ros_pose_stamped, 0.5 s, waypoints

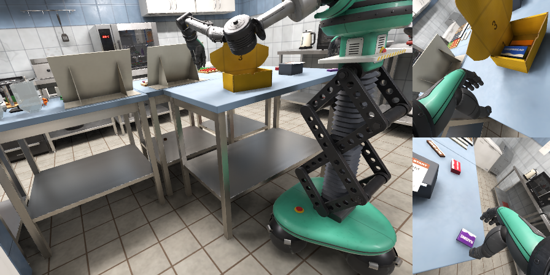R 345 -558 964, 0 -1 -100, 86 -52 0, 78, tips 15 0 124, 21 93 125, 4 94 125, -12 94 122, -28 95 107. L 541 366 1014, 0 -1 -100, -62 78 -1, 56, tips 15 -11 125, 21 -82 125, 4 -82 125, -13 -83 122, -28 -85 109. Base. Camera -406 992 1117, 77 -50 -40, -58 -81 -9
right_pose: {position: {x: 0.3451, y: -0.5581, z: 0.9642}, orientation: {x: 0.871, y: 0.491, z: -0.003, w: 0.004}}
right_gripper: {position: 0.0783}
right_thumb: {thumb_x: 0.0146, thumb_y: 0.0003, thumb_z: 0.1245}
right_index: {index_x: 0.0206, index_y: 0.0930, index_z: 0.1252}
right_middle: {middle_x: 0.0039, middle_y: 0.0941, middle_z: 0.1248}
right_ring: {ring_x: -0.0125, ring_y: 0.0937, ring_z: 0.1220}
right_little: {little_x: -0.0279, little_y: 0.0946, little_z: 0.1072}
left_pose: {position: {x: 0.5408, y: 0.3660, z: 1.0139}, orientation: {x: -0.330, y: 0.944, z: -0.003, w: 0.000}}
left_gripper: {position: 0.0560}
left_thumb: {thumb_x: 0.0147, thumb_y: -0.0111, thumb_z: 0.1246}
left_index: {index_x: 0.0209, index_y: -0.0818, index_z: 0.1253}
left_middle: {middle_x: 0.0039, middle_y: -0.0825, middle_z: 0.1254}
left_ring: {ring_x: -0.0130, ring_y: -0.0829, ring_z: 0.1217}
left_little: {little_x: -0.0278, little_y: -0.0849, little_z: 0.1090}
base: {forward: 0.0000, left: 0.0000, turn_left: 0.000}

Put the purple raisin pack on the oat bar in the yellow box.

right_pose: {position: {x: 0.3457, y: -0.5611, z: 0.9077}, orientation: {x: 0.871, y: 0.492, z: -0.003, w: 0.005}}
right_gripper: {position: 0.0621}
right_thumb: {thumb_x: 0.0147, thumb_y: 0.0070, thumb_z: 0.1245}
right_index: {index_x: 0.0206, index_y: 0.0840, index_z: 0.1252}
right_middle: {middle_x: 0.0039, middle_y: 0.0854, middle_z: 0.1248}
right_ring: {ring_x: -0.0124, ring_y: 0.0870, ring_z: 0.1220}
right_little: {little_x: -0.0280, little_y: 0.0865, little_z: 0.1097}
left_pose: {position: {x: 0.5408, y: 0.3656, z: 1.0141}, orientation: {x: -0.330, y: 0.944, z: -0.003, w: 0.000}}
left_gripper: {position: 0.0561}
left_thumb: {thumb_x: 0.0146, thumb_y: -0.0112, thumb_z: 0.1246}
left_index: {index_x: 0.0209, index_y: -0.0819, index_z: 0.1253}
left_middle: {middle_x: 0.0039, middle_y: -0.0827, middle_z: 0.1253}
left_ring: {ring_x: -0.0130, ring_y: -0.0830, ring_z: 0.1217}
left_little: {little_x: -0.0278, little_y: -0.0851, little_z: 0.1089}
base: {forward: 0.0000, left: -0.0001, turn_left: 0.000}
